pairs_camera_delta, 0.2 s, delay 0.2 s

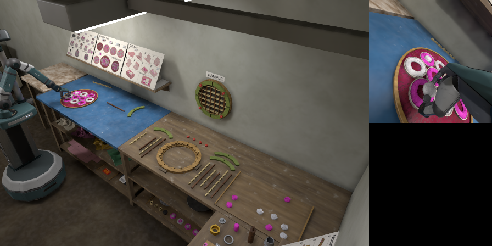R -1172 -248 2661, 1 81 59, 63 -46 62, 20, tips 18 22 107, 17 70 108, 6 45 63. Base. Camera 1393, -1 -81 -59

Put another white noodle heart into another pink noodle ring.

position x=+3 y=+12 z=+15 grip=-15 thumb thumb_x=+0 thumb_y=+5 thumb_z=-1 index index_x=+0 index_y=-6 index_z=-2 middle middle_x=+0 middle_y=+0 middle_z=+0 | base forward=+0 left=+0 turn_left=+0.0
